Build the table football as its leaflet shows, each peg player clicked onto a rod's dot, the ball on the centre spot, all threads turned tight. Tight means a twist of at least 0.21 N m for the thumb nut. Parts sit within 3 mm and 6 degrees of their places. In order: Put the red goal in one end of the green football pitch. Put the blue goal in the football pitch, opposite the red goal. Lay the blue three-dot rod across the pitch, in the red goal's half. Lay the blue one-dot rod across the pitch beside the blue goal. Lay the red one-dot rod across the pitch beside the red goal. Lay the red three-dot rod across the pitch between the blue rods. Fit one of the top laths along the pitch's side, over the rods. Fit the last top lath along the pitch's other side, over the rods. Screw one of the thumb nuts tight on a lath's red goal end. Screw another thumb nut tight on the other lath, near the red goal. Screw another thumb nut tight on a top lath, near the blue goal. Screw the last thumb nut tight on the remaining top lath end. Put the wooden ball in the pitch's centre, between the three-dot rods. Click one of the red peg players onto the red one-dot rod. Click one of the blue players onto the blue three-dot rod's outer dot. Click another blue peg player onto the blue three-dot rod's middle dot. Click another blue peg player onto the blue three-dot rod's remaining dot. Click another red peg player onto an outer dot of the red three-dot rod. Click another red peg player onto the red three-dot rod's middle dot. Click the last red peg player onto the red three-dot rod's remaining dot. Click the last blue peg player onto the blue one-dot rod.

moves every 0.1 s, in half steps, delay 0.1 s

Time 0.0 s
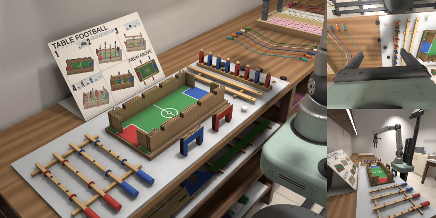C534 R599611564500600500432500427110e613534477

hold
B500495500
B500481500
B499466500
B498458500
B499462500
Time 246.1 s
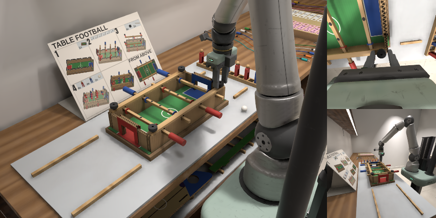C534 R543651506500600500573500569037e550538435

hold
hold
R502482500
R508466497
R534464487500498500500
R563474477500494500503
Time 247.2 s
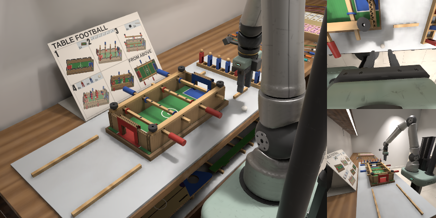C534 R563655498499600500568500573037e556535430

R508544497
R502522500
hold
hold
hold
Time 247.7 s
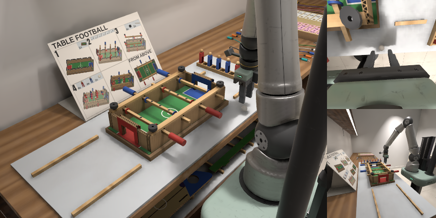C534 R565663498500600500568500573037e555538437

hold
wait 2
R500514500
R500530500
R500542500
R502542498e501514534
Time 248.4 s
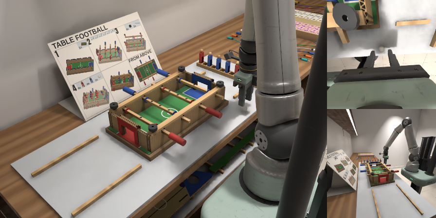C534 R565667498500600500568500573037e554539440

R502536498e502510530
R500524500e501508520
R498512500
hold
hold
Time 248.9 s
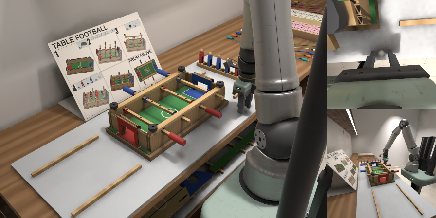C534 R565674498500600500568500573037e554542446

R500500500500500500463
hold
hold
hold
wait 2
R500480500
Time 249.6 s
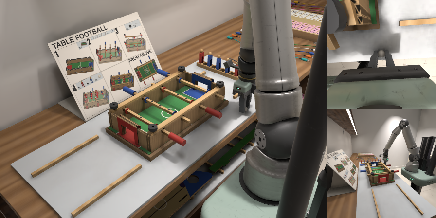C534 R565674498500600500568500573020e554542446

R498458500500498500500
R492432499500494500500
R484412498500488500500
R467400497500478500500
R447404496500466498500
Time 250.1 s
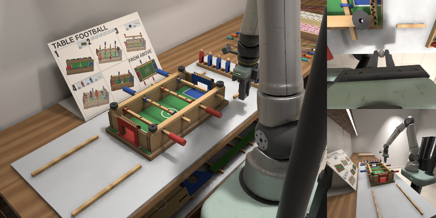C534 R562657497499600501563500578020e555537434

R420424493498448498500
R400450492498434500500
R388480492500426500500
R381500491500424500500
R381512489498424500500
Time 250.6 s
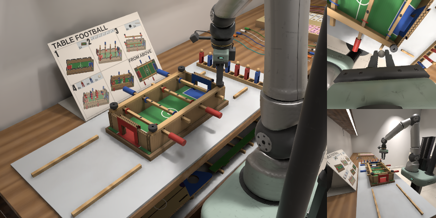C534 R537643495501600500511499599020e556534422

R381518489498424502500
R383524491500424502500
R390534492500428502500
R406546491500438502500
R424556495500452502500
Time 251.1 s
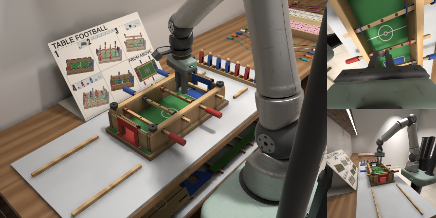C534 R506650493500600500444500583020e545537429

R455552496500470500500
R482540499500488500500
R496522499
hold
R500500500
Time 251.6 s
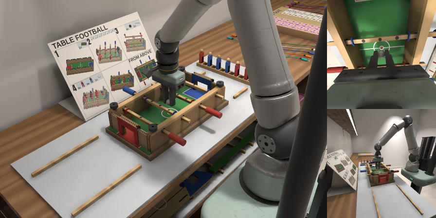C534 R497660492500600500429500570020e537541437

hold
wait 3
R500514500
R500528500
R500532502
R500530500
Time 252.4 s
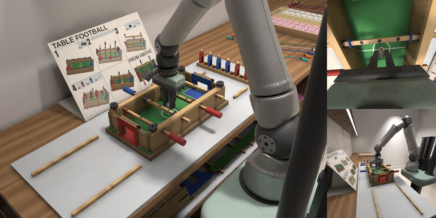C534 R497663492500600500429500571020e536542439

R500526500
R500520500
R500512500
hold
hold
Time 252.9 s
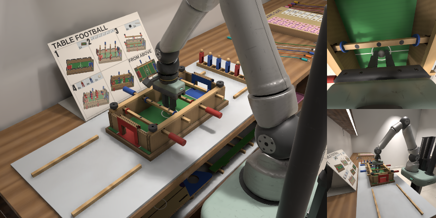C534 R497669492500600500429500571020e533544442

R500500500500498500500
hold
hold
R500500500500500500510
hold
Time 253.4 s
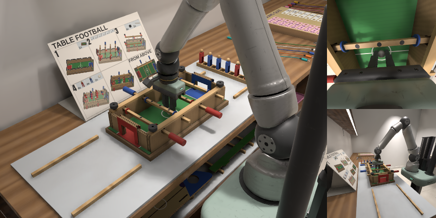C534 R497669492500600500429500570020e533544442

hold
hold
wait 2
R500482500
R500460500
R505434503500496500500
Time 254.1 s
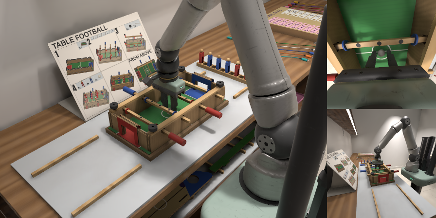C534 R497666492500600500429500570030e534544441

R514420510500486500500
R541426532500456500500
R567446555500428500503
R576466562500420500500
R571478556500424500500
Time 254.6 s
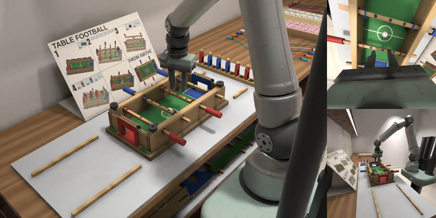C534 R506650499500600500411500545034e544539435

R553486543500442498500
R537492529500462498500
R516496514502480500500
hold
R500500500
